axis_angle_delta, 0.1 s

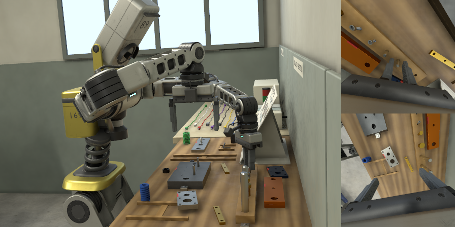R 370 -250 245, 0 0 -100, 100 -3 0, 110. L 507 15 50, 0 0 -100, -50 87 0, 24. Base. Camera 564 -1435 485, -21 96 -16, 98 21 -7

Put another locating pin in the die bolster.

right position: 0.0 0.0 0.0
left position: 0.0 0.0 -0.3; rotation: -0.41 -0.91 -0.10 0.2; gripper: 2.4
base: 0.0 0.0 0.0
